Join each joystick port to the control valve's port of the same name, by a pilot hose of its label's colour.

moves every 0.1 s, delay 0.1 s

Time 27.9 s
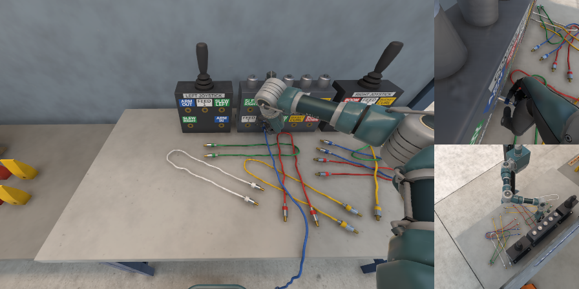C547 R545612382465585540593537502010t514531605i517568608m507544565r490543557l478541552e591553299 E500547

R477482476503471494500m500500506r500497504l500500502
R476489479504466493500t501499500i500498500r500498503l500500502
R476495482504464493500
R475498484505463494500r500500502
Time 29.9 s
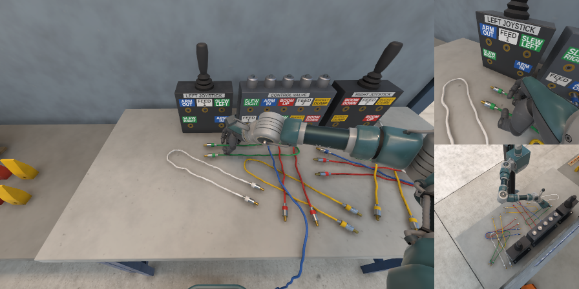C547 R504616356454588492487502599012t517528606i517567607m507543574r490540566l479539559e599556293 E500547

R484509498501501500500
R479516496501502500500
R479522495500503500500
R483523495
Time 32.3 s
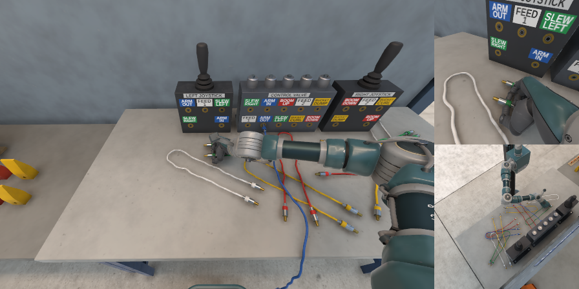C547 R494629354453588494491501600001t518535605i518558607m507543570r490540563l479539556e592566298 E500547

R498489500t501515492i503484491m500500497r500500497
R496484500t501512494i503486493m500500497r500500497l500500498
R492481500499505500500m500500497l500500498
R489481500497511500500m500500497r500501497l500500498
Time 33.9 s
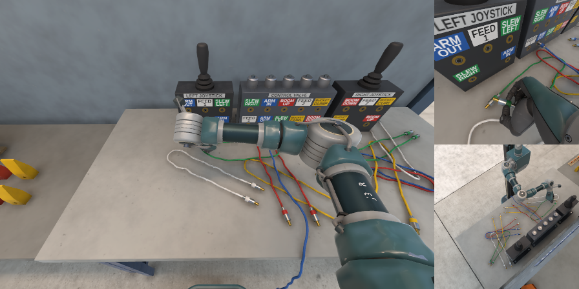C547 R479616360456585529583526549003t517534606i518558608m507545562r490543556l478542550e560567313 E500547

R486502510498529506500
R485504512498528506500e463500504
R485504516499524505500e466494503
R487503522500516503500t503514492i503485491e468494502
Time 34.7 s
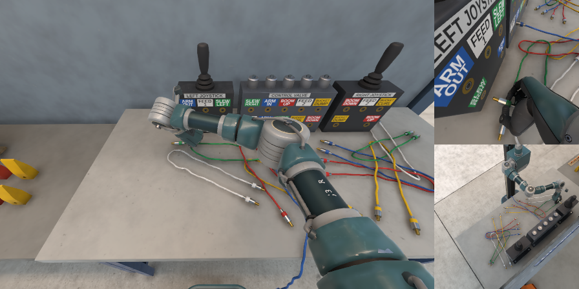C547 R471619374467582546593537500003t518534606i518558608m507545562r490543556l478542550e536568315 E500547

R499499500t502512494
hold
Ri503487492
hold
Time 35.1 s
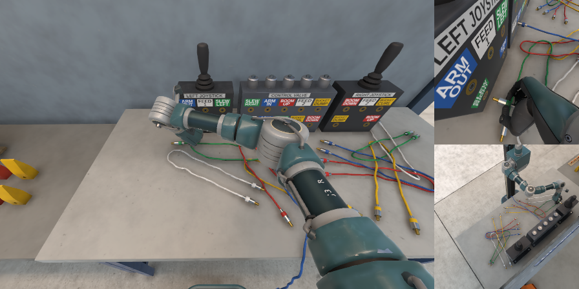C547 R470619374467582546593538500003t518534606i518558608m507545562r490543556l478542550e535568315 E500547

R500500502499501500500
R499501506496502500500
R499501508495502500500
R499501507
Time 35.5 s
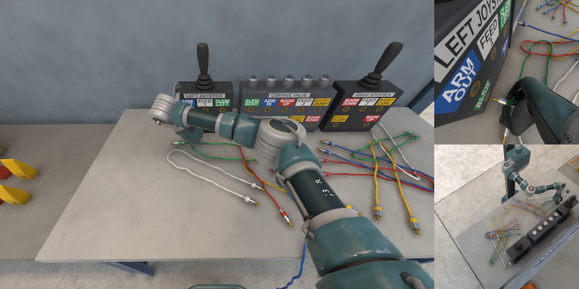C547 R470620376467584544593538498003t518534606i518558608m507545562r490543556l478542550e533568315 E500547

R499500506499500500500
R500500505
R500499505
R500499504
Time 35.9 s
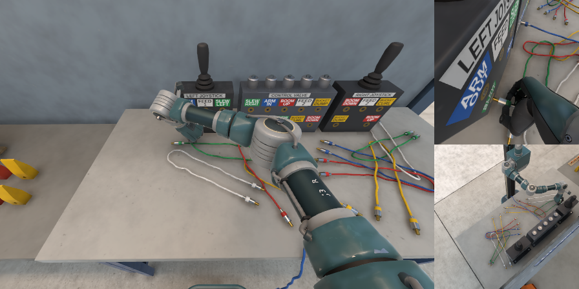C547 R470620379467584542593538497003t518534606i518558608m507545562r490543556l478542550e531567315 E500547

hold
hold
R499500499
hold
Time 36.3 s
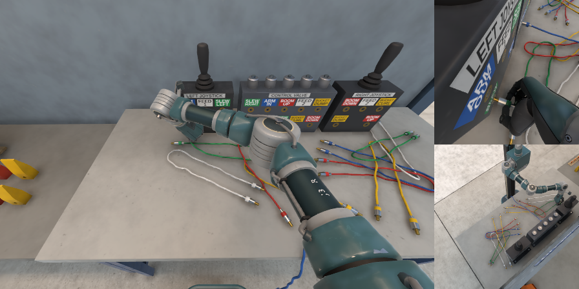C547 R470620380467584543593538497003t518534606i518558608m507545562r490543556l478542550e530567315 E500547

R499499500
R499498501500497500500
R499497503500495500500t502515492i503485491
R498498505t503518490i504482488
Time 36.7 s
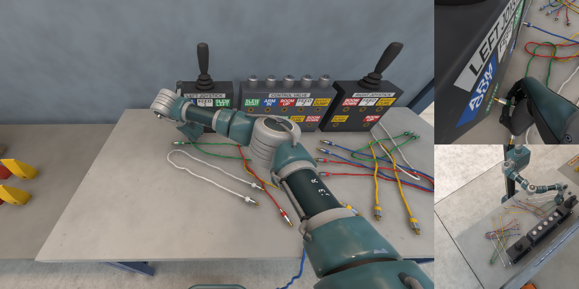C547 R470620380466584542593538499003t518534606i518558608m507545562r490543556l478542550e530567315 E500547

R497498508t503520488i505480486
R496498511500499500500t504523486i505477484
R496498512t504525484i506475481
R497497513t505526483i507474479
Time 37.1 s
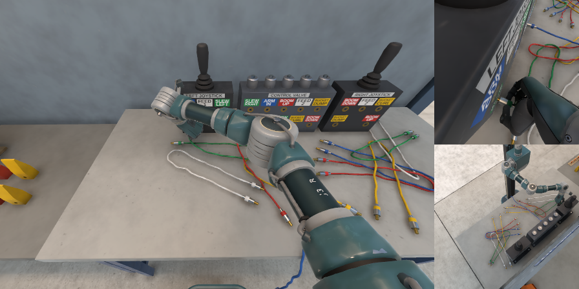C547 R469620383466585540593537500002t517535605i518559608m507545562r490543556l478542550e528566316 E500547

R496497514
R496498513
R497497512
R499497511
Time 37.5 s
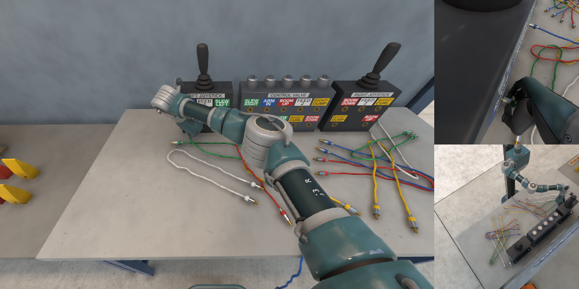C547 R469620386466585540593538500000t515538603i518562607m507545562r490543556l478542550e525566316 E500547

R500498508
R500498504
R500499502
R499499502
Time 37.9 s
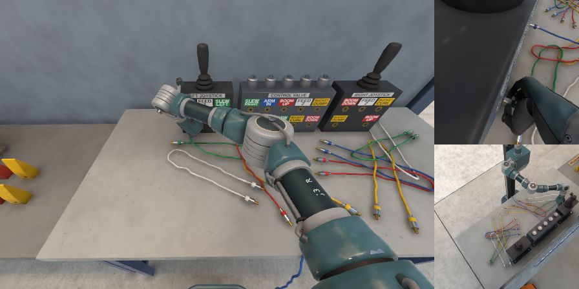C547 R469619386465585541593538500000t515538603i518562607m507546562r490543556l478542550e526566315 E500547

hold
hold
R499499499t504516491i504479489
R499499495t501504498i501494498
R499499495t500499500i500501500
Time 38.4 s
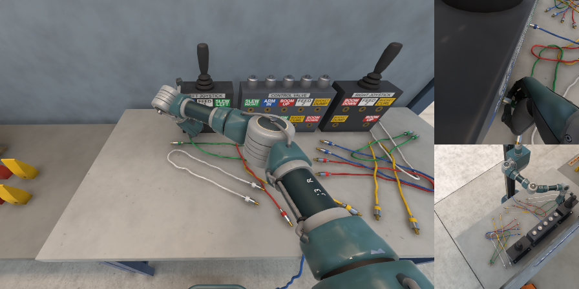C547 R469620385465584541593538501001t515538604i518562607m507546562r490543556l478542550e527566315 E500547

R499498495
R499498492t500498501i500501499
R500499488t500497501i500501499
R501499485t499496501i499502499
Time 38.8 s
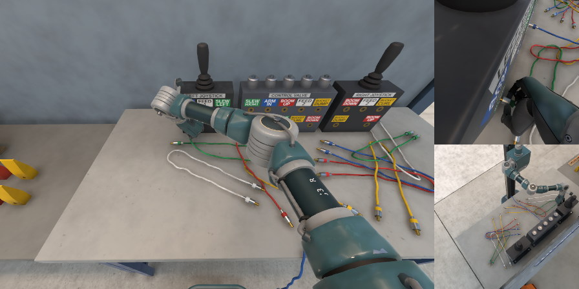C547 R469619382465584541593538501004t515536604i518565608m507545562r490543556l478542550e529566315 E500547

R502499486t500497500
R502499492t500499499
R502500497t500499500m500499502r500499501l500499501
Rt501497501i500499500m500499505r500500503l500499503
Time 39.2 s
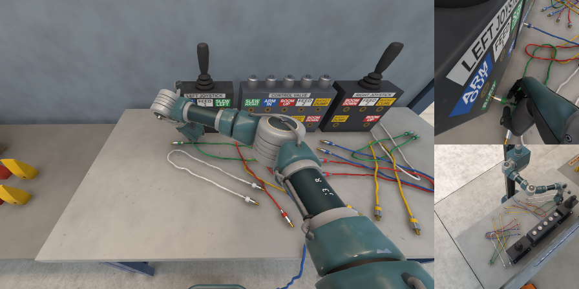C547 R470619378465584541593538501008t515533604i517567607m507545562r490543556l478542550e533566315 E500547

Rm500499506r500499505l501498506
Rt502497501m500500506r500497505l500500504
Rm500500506r500498506l500499502
Rm500499505r500500503l500500502
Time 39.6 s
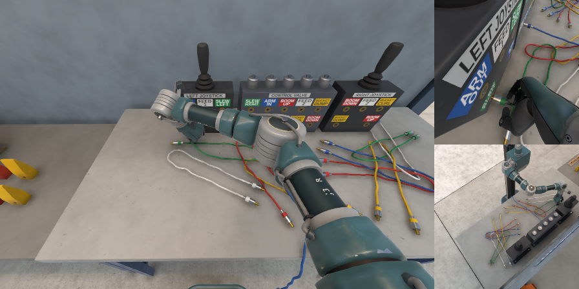C547 R470619378465585541593538501010t516530605i517566607m507544568r490542561l478540555e533566315 E500547

Rt501499501m500499504r500501503
R500499499r500500502
Rl500500502
R501499498
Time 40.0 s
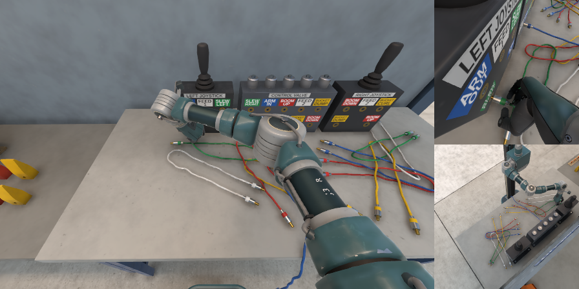C547 R470619378465585540593538501011t518529606i517566607m507543574r490541565l478540557e533566315 E500547

hold
R500500499l501500501
hold
R500500499
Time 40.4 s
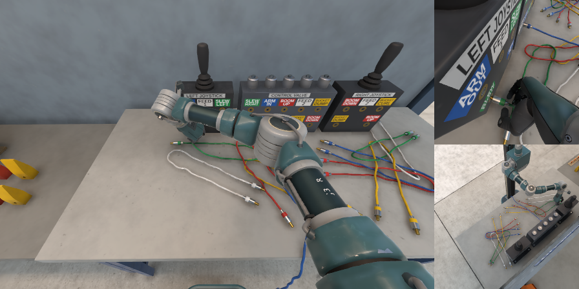C547 R471619378465585541593538501011t518529607i517566607m507543574r490541566l478540559e533566315 E500547

R501499499l500499501
R502498499
hold
hold
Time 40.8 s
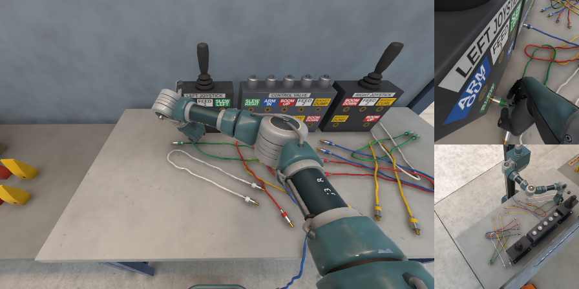C547 R471619378465585540593538501011t518528607i517566607m507543574r490541566l478539560e534566315 E500547

hold
Rt500505500i501495500
hold
hold
Ri500495500
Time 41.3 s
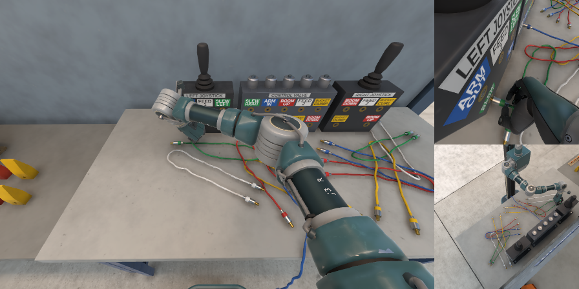C547 R471619378465585540593538501005t518532607i518562608m507543574r490541566l478539560e534566315 E500547

Rt500501500
Rt500501500i500495501
Rt500503500i501500500
Rt500499499i500499499
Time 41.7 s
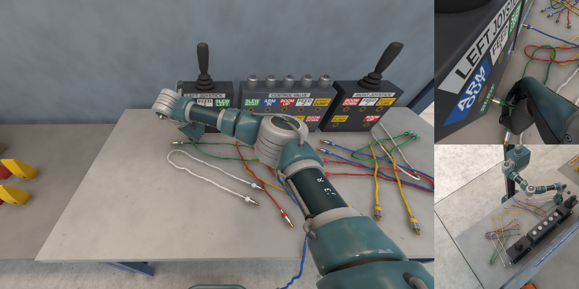C547 R471619378465585541593538501002t518534607i518558609m507543574r490541566l478539560e534566315 E500547

Rt501508495i502491494m500500499r500500499l501501498
Rt502516490i503483489m500500497r500500497
Rt503523485i505478484l501500497
Rt503521487i505479485m500500497r500500497l501500497
R499500500t502517489i503484490m500500497r500500497
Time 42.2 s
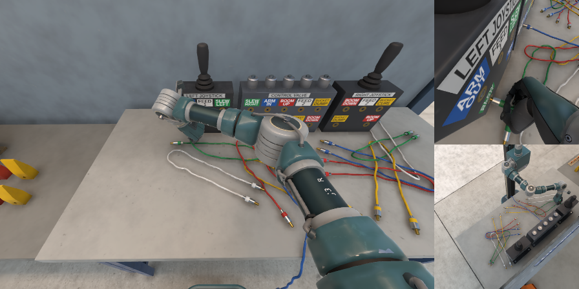C547 R471619378465585541593538501000t518540603i520551604m507543572r490541563l479540558e534566316 E500547

R499500501t502514492i503487493m500500497l500500498
R498500504t500499503i500499503m499500504r500500504l500500504
R498500508t500502503
R499500509
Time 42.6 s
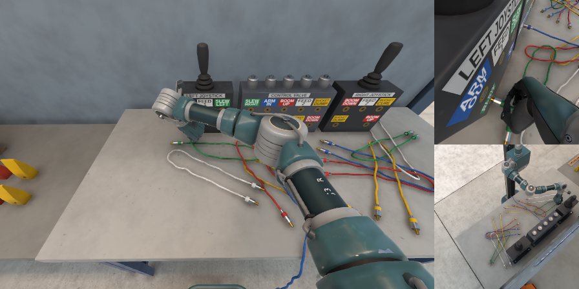C547 R471618379465585541593538501000t518541604i520551605m507543569r490540562l479539556e533566316 E500547

R499502510l500500501
R498503508t501507496i501492496m500500499r500500499l500500499
R497504505t503515489i503484489m501500497r500500497l500500497
Rt505521484i505479483
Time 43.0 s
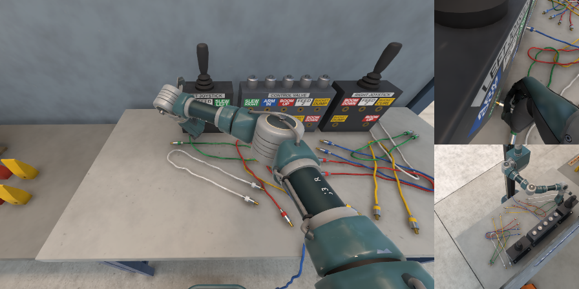C547 R471618383465585541593538501000t517541606i519552607m506543574r490540566l479539559e531565316 E500547

Rt505521485i505480485m500500497r500500497l501500497
R499500500m500500497r500500497l501501498
Rm500500497l501501498
Rt505520484m500500497r500500497l500500498
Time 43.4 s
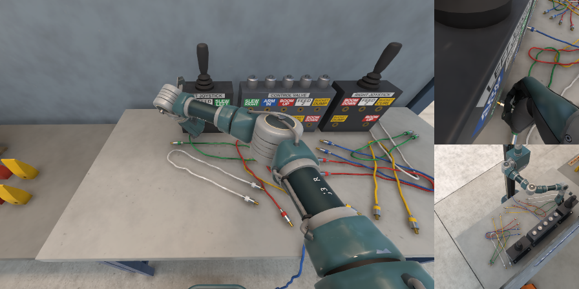C547 R471617383465585540593538501000t516542605i519551607m506543570r490540562l479540556e531565316 E500547

Ri505481484m500500497l500500498
Rm500500497r500501497l500500498
R499500499t505519485i505483486r500500498
R499500498t503509492i503492492m500500502r500500501l500500501
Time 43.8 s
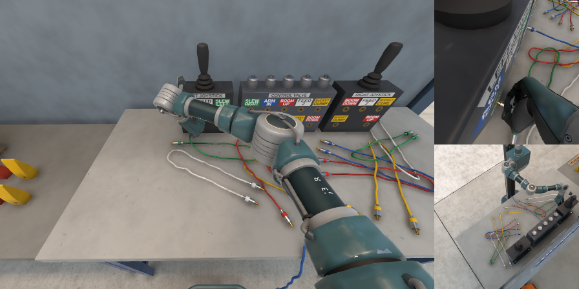C547 R472617383465585540593538501000t516542605i519551607m507543566r490540559l479540553e531565316 E500547

R499499497t501494499i500508499r500498503l500499504
Rt501484502i499517502m500500507r500500506l500499503
R500499496i498517503
R500499493t500489502i499511502m499500506l500500502
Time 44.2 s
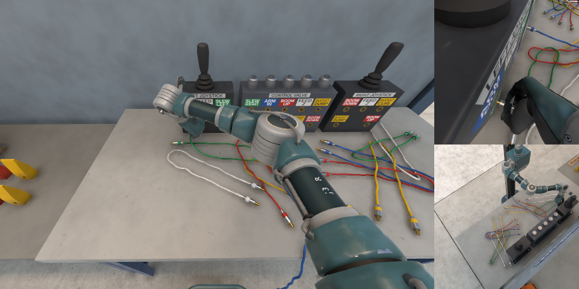C547 R472617382465585540593538501000t517537604i519557606m507543569r491539561l479539556e532565315 E500547

R500500489i499503500r499500502
R499502487t500500499r499500502
R497504489t500501500i500499500l500500502
R497506493r500500501
